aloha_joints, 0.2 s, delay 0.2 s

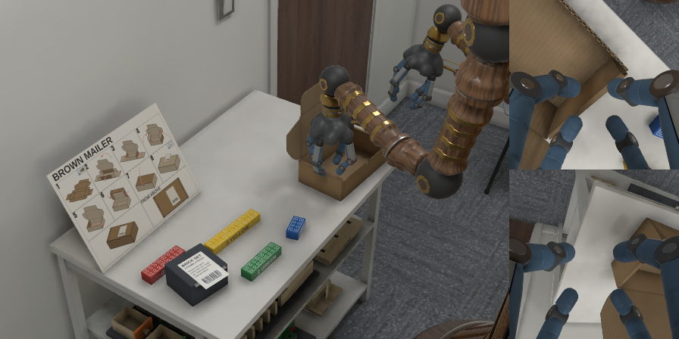R joints 2 7 8 103 17 -100 -84, 632 -250 163, 21 28 -94, 18 93 31, 66, tips 0 -43 179, 43 0 179, 0 43 179, -42 0 179. L joints -32 9 23 96 -4 -104 18, 592 130 108, 0 0 -100, -99 -16 0, 49, tips 0 34 179, 35 0 179, 0 -35 179, -34 0 179. Torso joints 549. Base. Camera -609 1475 1445, 60 -53 -60, -67 -75 -1
[-0.558, 0.164, 0.394, 1.669, -0.065, -1.815, 0.311, 0.25, 0.000, 0.034, 0.179, 0.035, 0.000, 0.179, 0.000, -0.035, 0.179, -0.034, 0.000, 0.179, 0.041, 0.119, 0.145, 1.805, 0.302, -1.745, -1.463, 0.34, 0.000, -0.043, 0.179, 0.043, 0.000, 0.179, 0.000, 0.043, 0.179, -0.042, 0.000, 0.179, 0.549, 0.000, 0.000, 0.000]

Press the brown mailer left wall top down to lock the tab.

[-0.557, 0.159, 0.395, 1.663, -0.063, -1.805, 0.309, 0.26, 0.000, 0.035, 0.179, 0.035, 0.000, 0.179, 0.000, -0.035, 0.179, -0.035, 0.000, 0.179, 0.041, 0.119, 0.145, 1.805, 0.302, -1.744, -1.463, 0.34, 0.000, -0.043, 0.179, 0.042, 0.000, 0.179, 0.000, 0.043, 0.179, -0.042, 0.000, 0.179, 0.549, 0.000, 0.000, 0.000]
